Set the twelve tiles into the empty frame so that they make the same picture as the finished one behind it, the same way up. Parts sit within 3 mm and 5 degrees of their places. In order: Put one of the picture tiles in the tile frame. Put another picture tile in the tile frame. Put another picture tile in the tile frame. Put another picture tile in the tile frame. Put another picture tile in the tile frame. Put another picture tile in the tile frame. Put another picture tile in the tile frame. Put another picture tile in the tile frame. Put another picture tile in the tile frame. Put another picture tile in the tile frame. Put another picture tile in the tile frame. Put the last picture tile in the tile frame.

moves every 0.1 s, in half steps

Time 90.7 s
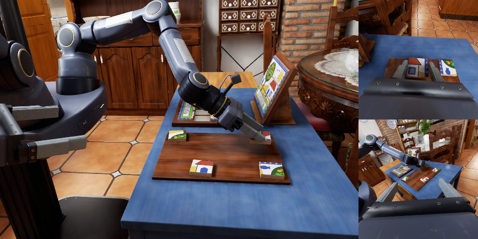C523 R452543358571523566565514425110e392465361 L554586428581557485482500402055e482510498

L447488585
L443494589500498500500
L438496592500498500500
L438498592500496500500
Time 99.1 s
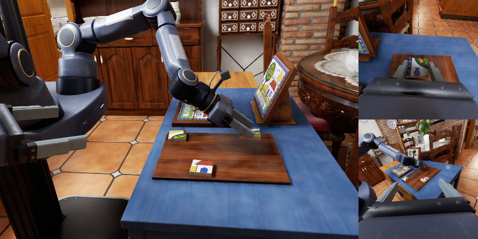C523 R452543358571523566565514425110e392465361 L547585431581557486483500401055e482507500

L471500608500498500500
L471500608
L473500604500498500500
L473500606
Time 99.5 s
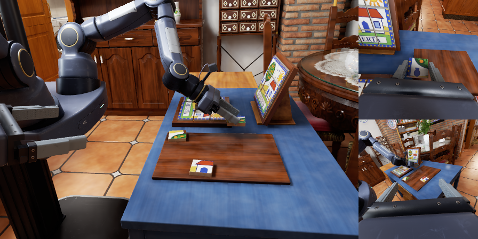C523 R452543358571523566565514425110e392465361 L542585454581557487484500401055e482501517

L471498608500498500500
L471498608500498500500
L471500606500498500500
L471500604500498500500
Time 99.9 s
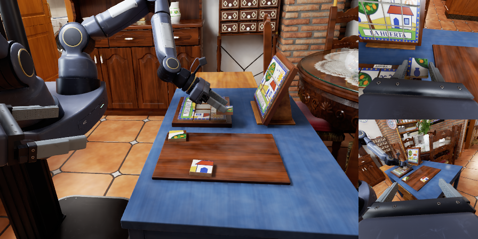C523 R452543358571523566565514425110e392465361 L535585477581557488485500401055e478496535

L471500606500498500500
L473498606500498500500e461476568
L473498608e455476570
L471500606500498500500
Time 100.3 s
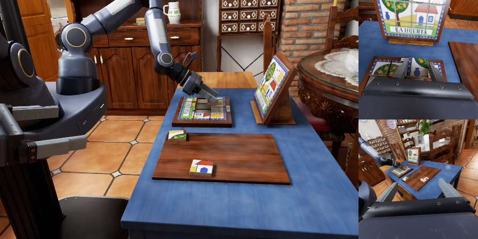C523 R452543358571523566565514425110e392465361 L530585499581557489487500401055e470491551

L471504606
L471506604500498500500
L474512596
L477518582500498500500
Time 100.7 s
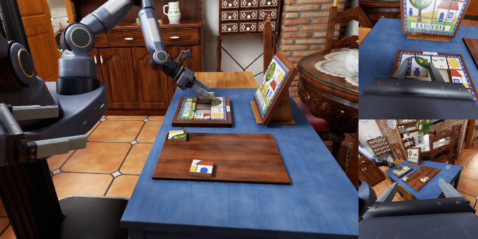C523 R452543358571523566565514425110e392465361 L524587520581557490488500401055e458490567

L483520565
L487518543
L492514523502498500500
L497508510
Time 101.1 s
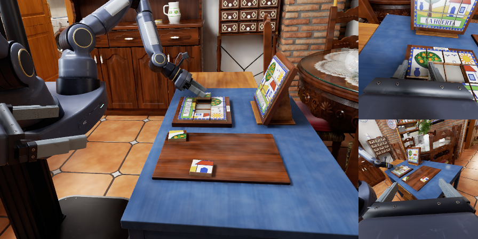C523 R452543358571523566565514425110e392465361 L522590528581557491489500401055e454492573

hold
L498500502
hold
hold
hold
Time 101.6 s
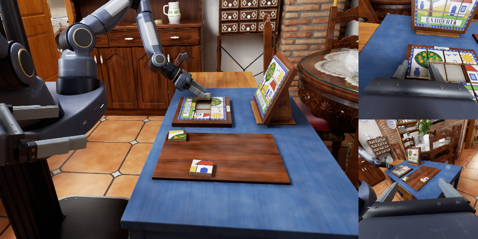C523 R452543358571523566565514425110e392465361 L522591529581557491489500401055e454493573

L500508498
L500518498
L500518500
L500514502
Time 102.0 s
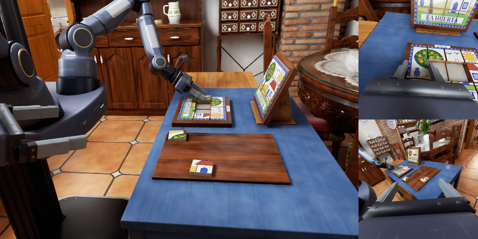C523 R453543358571523566565514425110e392465361 L522594528581557491489500401055e456496574

L498510500498502500500
L498504500498502500510
L498500502500500500507
hold
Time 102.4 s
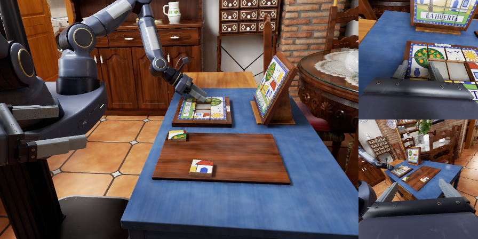C523 R452543358571523566565514425110e392465361 L522595528581557490488500401055e456498575

hold
hold
hold
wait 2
L500480500
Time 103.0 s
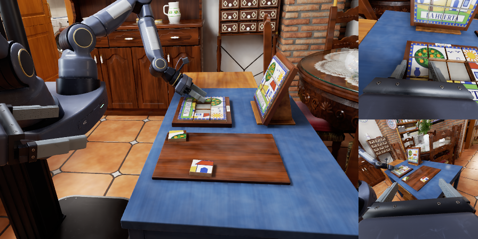C523 R452543358571523566565514425110e392465361 L522596528581557491488500401062e456498575

L498462496500500500512
L496456479
L494462457e509464467
L495470433500502500500e527476457
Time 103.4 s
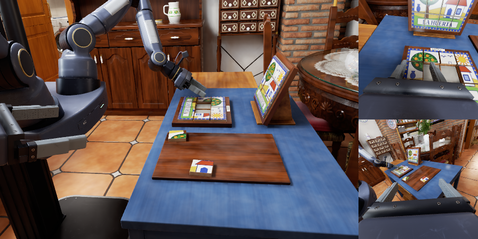C523 R452543358571523566565514425110e392465361 L522588524581558491488500401064e455490570

L493480413e542488446
L490488398500502500500e553502437
L491494394500502500500e557510432
L492496389500502502500
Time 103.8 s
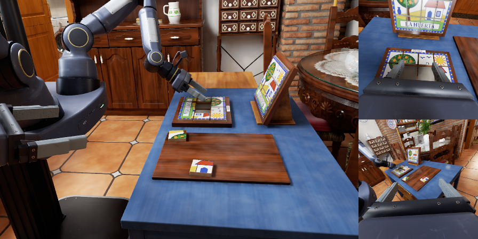C523 R453543358571523566565514425110e392465361 L520585503581558489487500401074e465489557

L491498391500502502500
L489498390
L489498392500502500500
L491498392
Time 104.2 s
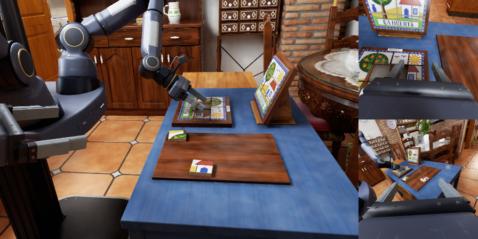C523 R452543358571523566565514425110e392465361 L518585480580559489486500401074e476493540

L491498391500502500500
L491500392500502502500
L489498390
L489498392500502500500
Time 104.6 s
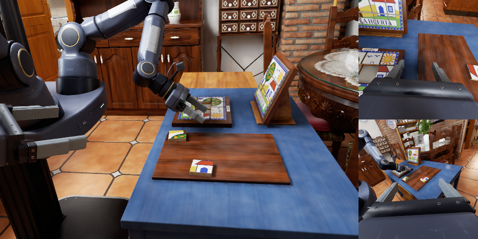C523 R452543358571523566565514425110e392465361 L517585455580559488485500401074e481498520

L491498394498504500500
L491498391
L489498390500502502500
L490500388
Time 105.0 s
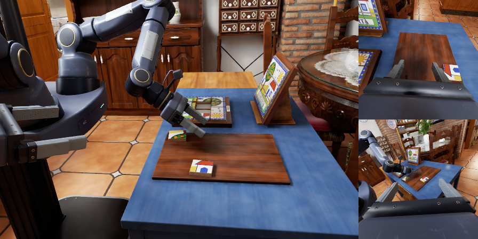C523 R452543358571523566565514425110e392465361 L515585432579560486483500401074e481503501

L491504394500502500500
L490510404498504500500
L491514417
L494516437500502500500
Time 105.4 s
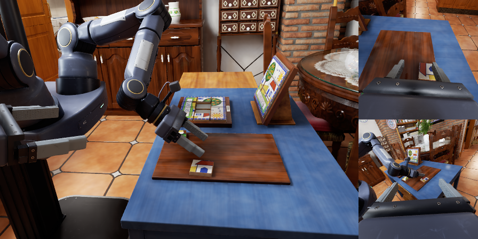C523 R452543358571523566565514425110e392465361 L513587411578560485482500402074e478510484

L496514457500502500500
L496510477
L497506492
L498502498
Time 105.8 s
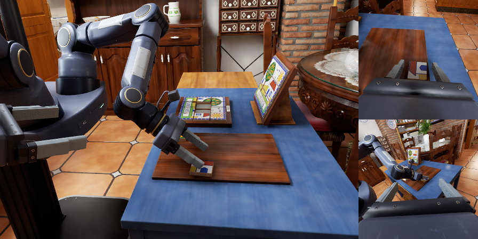C523 R452543358571523566565514425110e392465361 L512590404578560485481500402074e476513479

hold
hold
hold
L498510504
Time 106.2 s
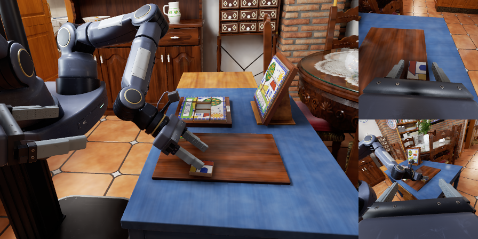C523 R452543358571523566565514425110e392465361 L512591404578560485481500402074e476513479

L498520504500502500500
L498520502
L498516502
L498510502
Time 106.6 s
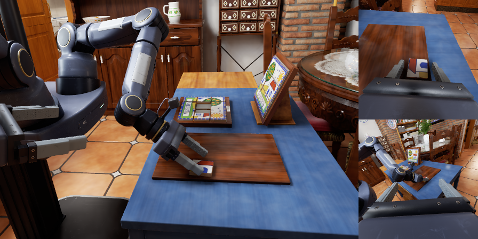C523 R452543358571523566565514425110e392465361 L512595404578560484480500402074e476516478

L498506502
hold
hold
L500498502500500500472
hold
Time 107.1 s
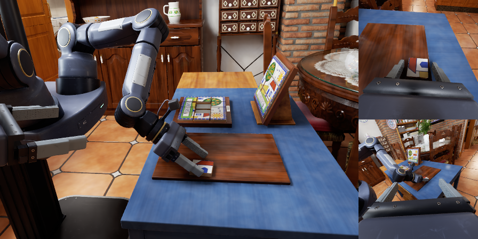C523 R452543358571523566565514425110e392465361 L512596404578560484480500402074e476517478

hold
hold
hold
hold
L498494502
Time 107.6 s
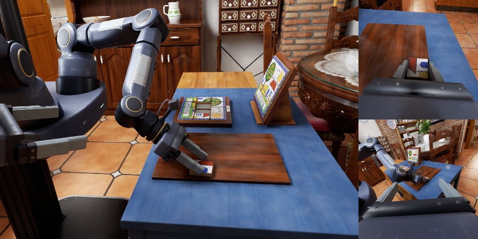C523 R452543358571523566565514425110e392465361 L512596404578561484480500402055e476517478

L498478500500508500500
L498462504500518500500
L500458520498528500500
L502462540498536500500
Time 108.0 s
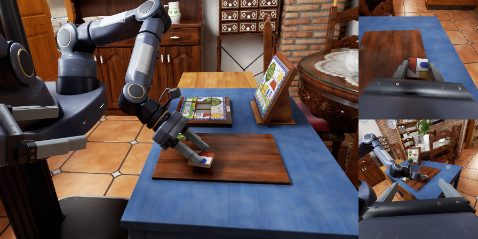C523 R452543358571523566565514425110e392465361 L512589407575560472465500406055e478510485

L504470563500540500500
L504480581500540500500
L504488595500538500500
L506494601500538500500
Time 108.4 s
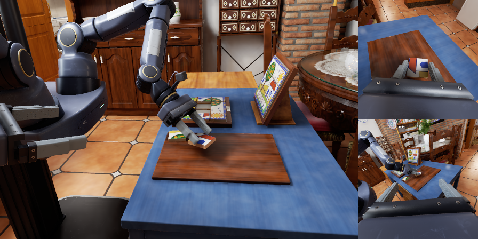C523 R452543358571523566565514425110e392465361 L513585424563560452439500420055e482502510

L505496603500538500500
L505498603500538500500
L505500605500538500500
L503500603500538500500
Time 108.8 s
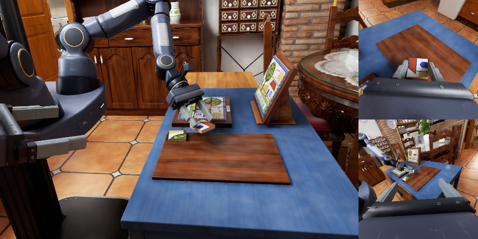C523 R452543358571523566565514425110e392465361 L515585446547561436419500441055e478499540

L504498601500538500500
L503500603500540500500
L503500603500540500500
L505500605500538500500
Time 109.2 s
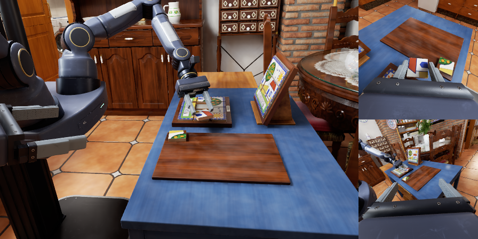C523 R452543358571523566565514425110e392465361 L516585469527561425406500467055e468503564

L503500603500538500500
L504504601500538502500
L502512595500540502500
L502516581500538500500e496542518
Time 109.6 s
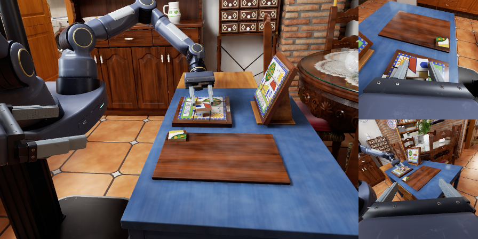C523 R452543358571523566565514425110e392465361 L517587490505561421400500494055e461508574

L500518560500534500500
L498516542500526502500
L498510520500516502500
L497508508500508500500
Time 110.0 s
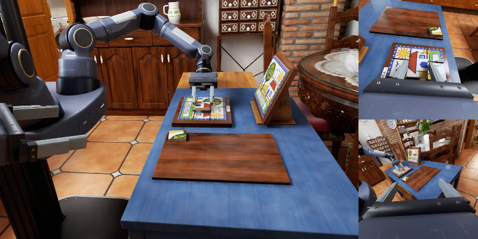C523 R453543358571523566565514425110e392465361 L517590497491561421401500511055e462515575

L498504502
hold
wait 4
L498498498
hold
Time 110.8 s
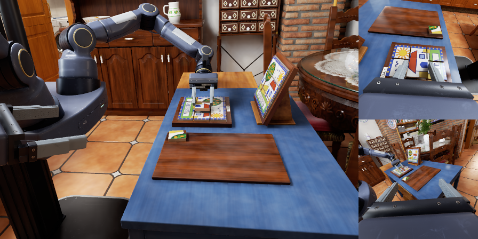C523 R452543358571523566565514425110e392465361 L517590497491561421401500511055e463515575

hold
hold
L498506502
L498514502
L500516502
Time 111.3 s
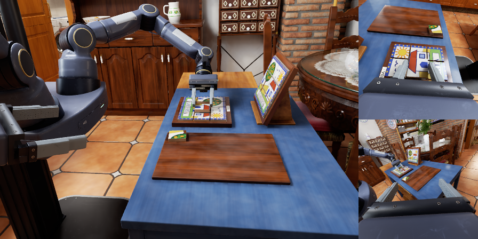C523 R452543358571523566565514425110e392465361 L517592497491561421401500511055e463516575

L500512502
L498506500
L498502500500500500510
L498500500500500500504
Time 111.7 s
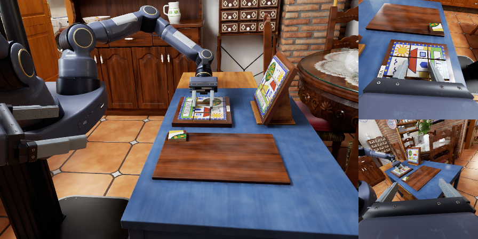C523 R452543358571523566565514425110e392465361 L517594497491561421401500511055e463517574

hold
hold
hold
hold
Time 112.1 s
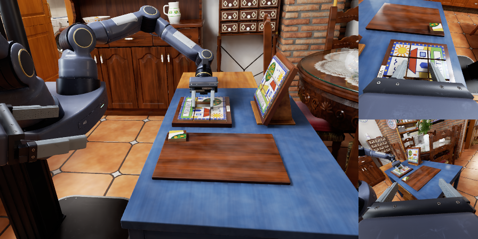C523 R452543358571523566565514425110e392465361 L517594497491561421401500511059e463517574

hold
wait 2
L498482502
L496468498500500500515
L490462481500498500500
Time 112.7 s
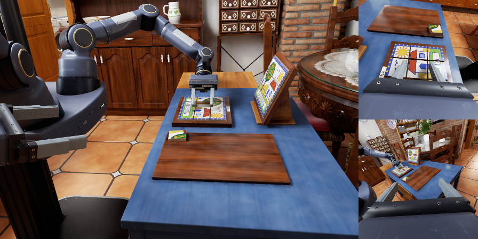C523 R453543358571523566565514425110e392465361 L517592497491561421401500511059e463515575

L480466462
L468474438502496498500
L460484421502496498500e505476486
L453490409502496500500
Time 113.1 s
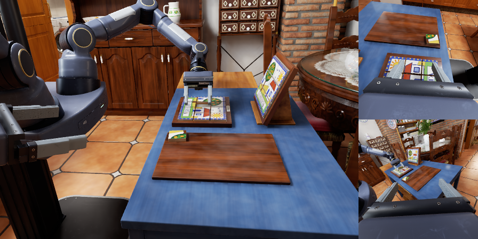C523 R452543358571523566565514425110e392465361 L511586485493562422400500509074e463508573

L452494404502496500500
L450500402502496500500
L450504402502496500500
L455510413502496500500
